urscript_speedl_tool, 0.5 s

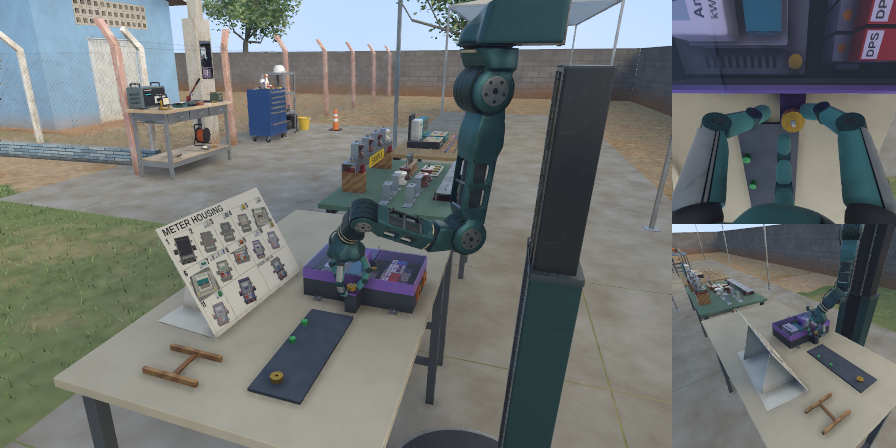R 28 570 1092, 4 99 11, 64 6 -77, 40, tips 0 -27 153, 26 15 153, -24 14 152. Base. Camera 646, 0 34 94, 100 0 0

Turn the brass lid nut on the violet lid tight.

speedl(in_tool([0.043, 0.035, 0.002, 0.00, 0.00, 0.00]), a=5)
rq_move(191)
set_thumb([0.000, 0.000, 0.000])
set_index([-0.002, 0.000, -0.001])
set_middle([0.000, 0.000, 0.000])
set_base([0.000, 0.000, 0.000])
